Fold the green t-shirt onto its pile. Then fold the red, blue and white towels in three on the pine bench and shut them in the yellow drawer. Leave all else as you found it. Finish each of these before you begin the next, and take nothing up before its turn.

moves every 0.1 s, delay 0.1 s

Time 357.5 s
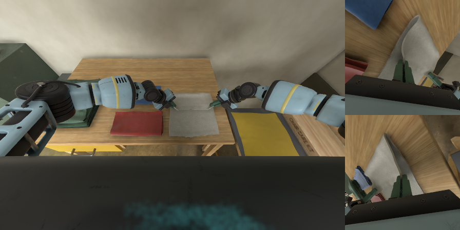C557 R556636358448582524575557466003e619558284 L501637357552582525574443534003e413562304 E500557

R500500500
hold
hold
R500499500500500500527 L500499499500500500527
R500499499
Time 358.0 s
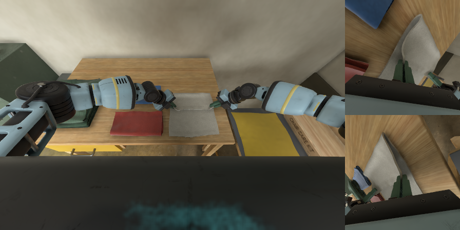C557 R556636357448582524575557466003e619559284 L501638356552582525574443534003e413562304 E500557

R500498499 L500498499
R500498499 L499498499
R501497499 L499497499
R501497498 L499497499
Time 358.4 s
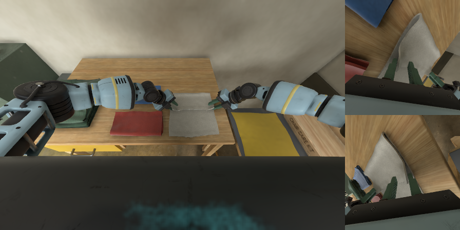C557 R556636357448582524575557466030e619558284 L501637356552582525574443534030e412562304 E500557

R501497499 L499497499
R502497500 L498497500
R504496500 L497496500
R505495499 L495495500
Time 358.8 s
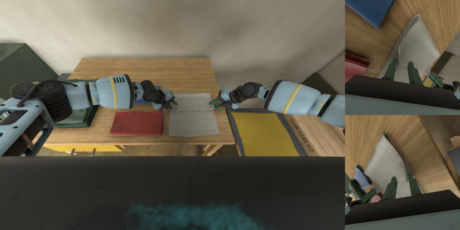C557 R557634357448582524575557466030e620558283 L501635356552582525574443534030e411561304 E500557

R508492499 L492492499e492492499
R510489498 L489490498e489490498
R512488497 L488488498e487490497
R512489497 L488489497
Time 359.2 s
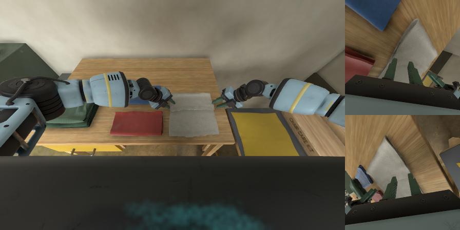C557 R560631356448582524575557467030e623556281 L497632355552582525574443534030e408559303 E500557

R510490497 L490490497
R506492496500501500526 L493492496499499500526
R503495494497507499500 L496496495497494501500
R501498493495512497500 L500499493495488503500
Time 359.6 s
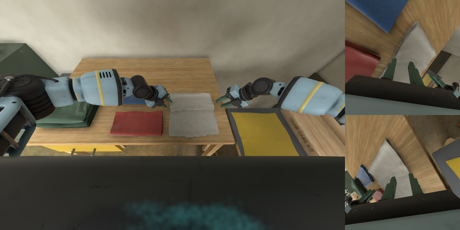C557 R564627354449582525574557465041e626554278 L493628354551582525574443536040e403556302 E500557

R498499490493515496500 L502500489493484505500
R496499486493517495500 L504500485493483505500
R495499483493517495500e501485501 L505500481493483505500
R494499481492517495500 L505500478492483505500
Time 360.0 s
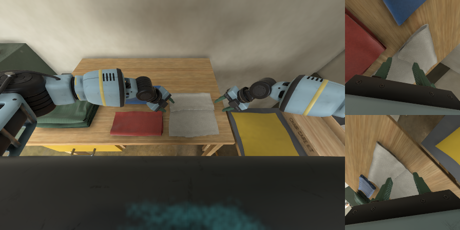C557 R563626349460588527567548443056e627549278 L494628349540588527566452557056e405554303 E500557

R493499479492517495500 L506500477492483505500
R493500477492517495500 L506501476492483505500
R494500477492518496500 L507500475493483505500
R493500477492518496500 L507500475493483505500
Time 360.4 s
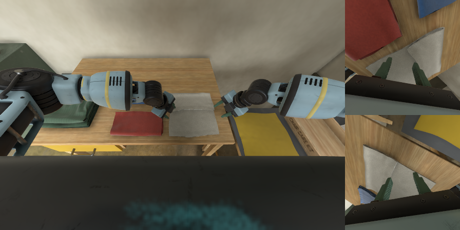C557 R560626340473593525553536423056e627545278 L497628339527593525552464578056e410553305 E500557

R493500478493517495500 L506500476492483505500
R494500480493517495500 L505501478492483505500e516499505
R494500482493516496500e493496509 L504501480493484504500e516499504
R495501483493515496500 L503501482493485504500
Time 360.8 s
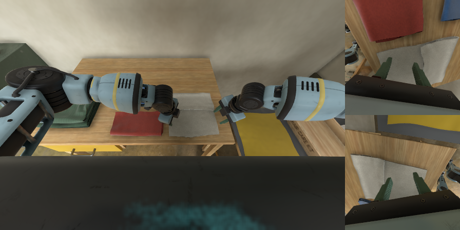C557 R558626331486597520533524409056e625545280 L499628328515597520532476592056e416553307 E500557

R496503484494513496500 L503502484494487504500
R496507485494512496500 L503506485495488504500
R497509486495511497500 L503509486495489503500
R497510486495510497500 L502510487495489503500
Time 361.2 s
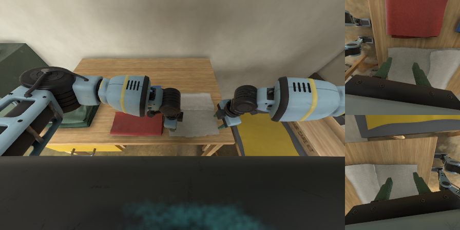C557 R556628324494599514516515402056e622544284 L501630322506599514515486598056e422555308 E500557

R497511487495510497500 L501511489496490503500
R497510490496509498500 L502510490497492502500
R498508493497506499500 L501508493497494501500
R500505496498504499500 L500504496498496501500
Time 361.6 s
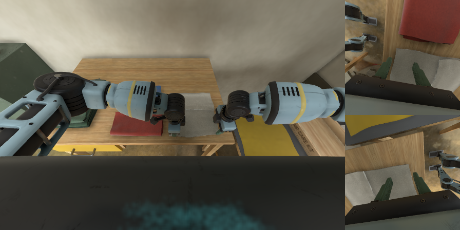C557 R555632319499600508502508400056e619547286 L501634317501600508501492600056e426558308 E500557

L500502498
hold
hold
hold
R499504500 L500504500
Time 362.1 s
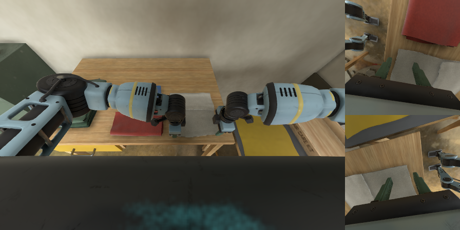C557 R555633319500600507500507400056e619548287 L501635316500600507499493600056e426559307 E500557

R499509500 L500509501
R500514500500499500500 L499513501
R501515501 L499513501
R500513501 L499513501
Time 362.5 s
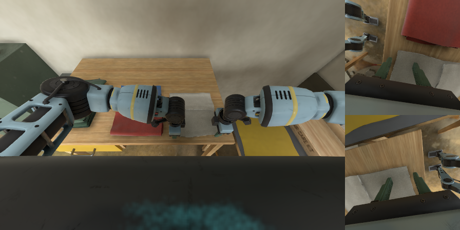C557 R555637319500600507501507400056e618550287 L501639316500600507499493600056e427561307 E500557

R500511500 L499510501
R500506500 L499506500
R500502500
Re499497502
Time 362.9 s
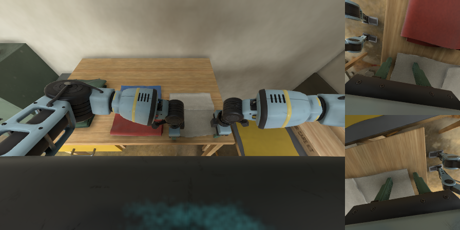C557 R555641319500600507501507400056e617552288 L501642316500600507499493600056e427564306 E500557

hold
hold
hold
hold
R500501500 L500501500
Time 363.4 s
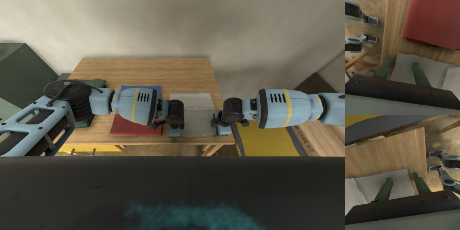C557 R554641319500600507501507400056e617551288 L501642316500600507499493600056e427564306 E500557

R500502500 L500502500
R500502500 L500503500
R500503500 L500504500
hold
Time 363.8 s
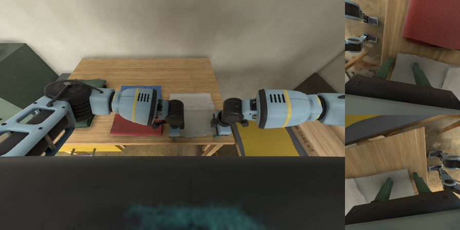C557 R555641319500600507501507400056e617551288 L501642316501600507499493600056e427564306 E500557

L500503500
R500503500501500500493 L500503500500500500493
hold
R500502502501500500500
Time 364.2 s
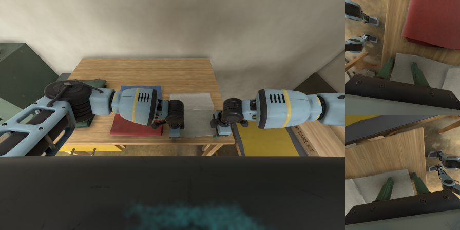C557 R554641318500600507501507400050e617551288 L501643316501600506499494600049e427564307 E500557

R500502503
R500502503501500500490 L500503502501500500493
R500501503501500500493
R500502501 L500503502501500500497
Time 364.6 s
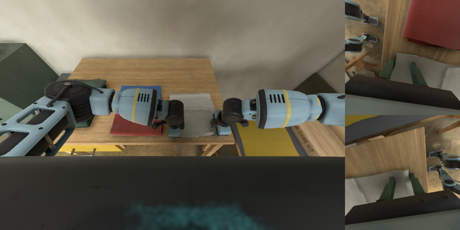C557 R554641319500600507501507400039e617552288 L501643316501600507500493600043e427564306 E500557

hold
R500502501500500500490 L500502502500500500490
R500502501500500500490 L500503502500500500490
R500502501501500500490 L500503500500500500504
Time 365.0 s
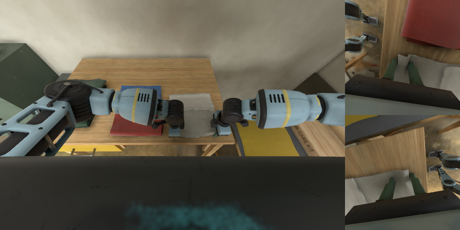C557 R554641319500600507501507400034e617552288 L501643317501600507500493600030e427564306 E500557

R500500500500500500500 L500500500
hold
hold
hold
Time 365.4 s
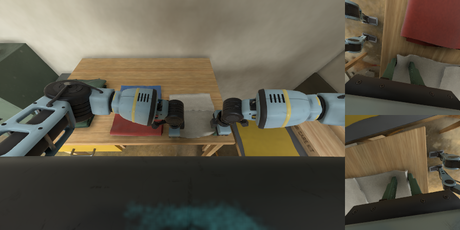C557 R554641319500600507501507400031e617551288 L501642316501600507500493600035e427564306 E500557

hold
R500501500500500500504
R500502500 L500502500
L500503500
R500502500
R500503500499500500490 L500503501500500500490
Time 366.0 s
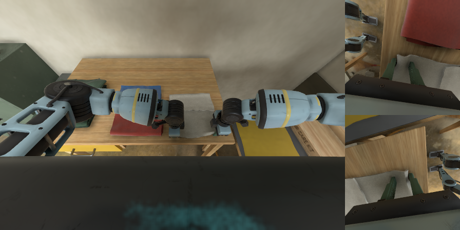C557 R554641319500600507501507400035e617552288 L501643317501600507500493600035e427564306 E500557

R500503500499500500490 L500503501499500500490
R500503500500500500491 L500503501499500500490
L500503499500500500494
R501503498499500500500
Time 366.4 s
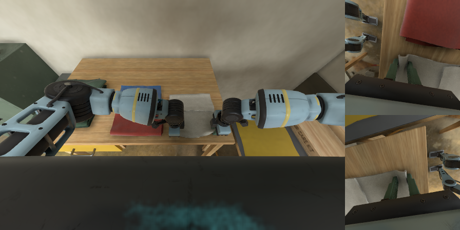C557 R554641320500600508501508400020e617552288 L501643317501600507500493600023e427564306 E500557

R501502498499500500503
R501503499499500500495 L500504498499500500493
hold
R500503499 L500503498
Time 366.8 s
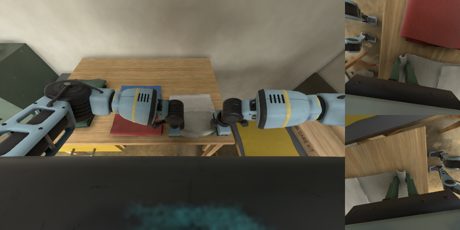C557 R554641320500600508501508400015e617552288 L501642317501600508500492600013e427564306 E500557

hold
R500503498499500500493 L500503499499500500493
R500502498499500500493 L500503499499500500493
R501503498 L499504499499500500495
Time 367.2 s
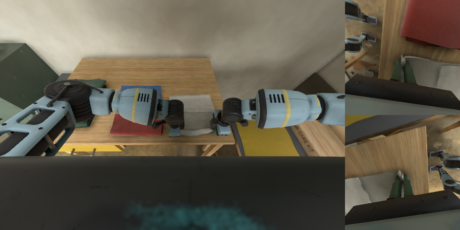C557 R554641319500600508501508400008e617552288 L501642317501600508500492600009e427564306 E500557

R501503499 L499503499499500500495
hold
hold
hold
L500504499
hold
hold
L499503499
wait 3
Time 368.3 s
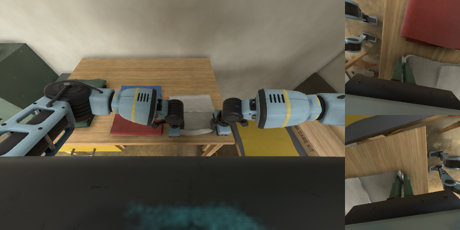C557 R554641319500600507501507400008e617552288 L501642317501600507499493600006e427564306 E500557

hold
L500504499
hold
hold
L500503499
hold
hold
hold
hold
hold
L500504499
hold
hold
L500503499
hold
hold
hold
hold
hold
L500504499
hold
L500503499
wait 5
L500504499
hold
R501504499
L500503499
R501503499
hold
hold
hold
hold
L500504499
hold
hold
hold
R501501497 L500502497
R501499494 L499500494
R501497489 L499497489499500501500
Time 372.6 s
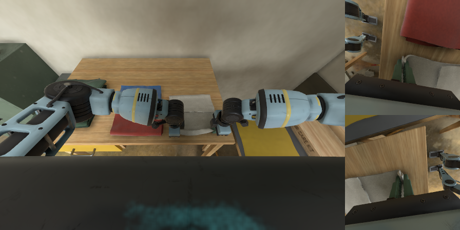C557 R554641319500600507501507400008e617552288 L501642317501600507499493600006e427564306 E500557

R500494485499501500500 L500495484
R500494481 L500495481500500501500
R500497480 L500497479
R500499478 L500499478
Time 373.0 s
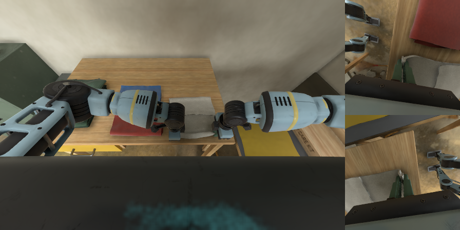C557 R554639313500600507501507400008e619551286 L501640311500600507499493600006e426564306 E500557

R500499476 L500499477
R500499475 L500499476
R500499474 L499500475
R501499473e506500494 L499500474e504502500
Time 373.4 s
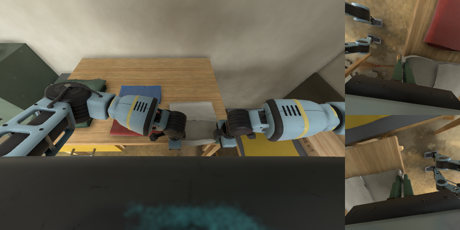C557 R554638303500600507501507400008e622552283 L501640301500600507499493600006e426565306 E500557

R500500472 L500500473
R500500472 L500500473500501501500
R500500473499500500500 L499500475
R500500480 L500500481
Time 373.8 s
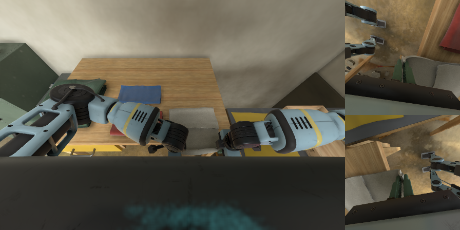C557 R554638291500600507501507400008e624553280 L501639289500600507500493600006e428567305 E500557

R500500487 L500501487
hold
L500500498
R500500500
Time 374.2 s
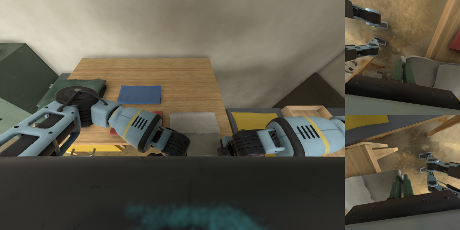C557 R555638285500600506501506400008e625554278 L501639283500600507500493600006e430568305 E500557

hold
hold
R500499501 L500499501499500500500
R500497501499500500500 L500497502
R501494503497500500500 L500493503498500500500
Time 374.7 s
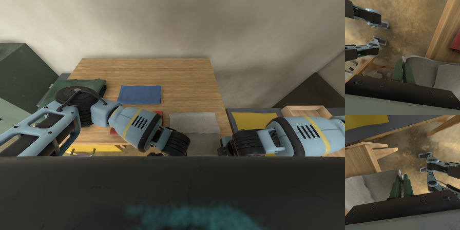C557 R554637285500600506501506400008e625554278 L501639283500600506500494600006e429568305 E500557

R501490505496500500500 L500490504496500500500
R500486508495500500500 L500486507495500500500
R500484511494500500500 L500484511494500500500
R500483515493500500500 L500483515494500500500
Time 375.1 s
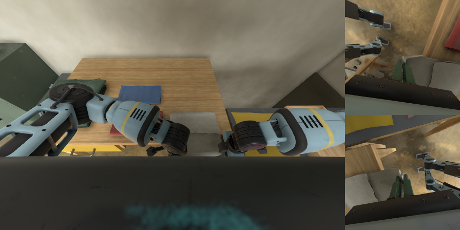C557 R555632288500600500501500400008e626551279 L501634286500600500500500600006e428566306 E500557

R501482518493500500500 L500483518493499500500
R500483521493500500500e494485508 L500483520493500500500
R500485523493500499500 L500485523493500499500
R500487525493500499500 L501487525494500499500
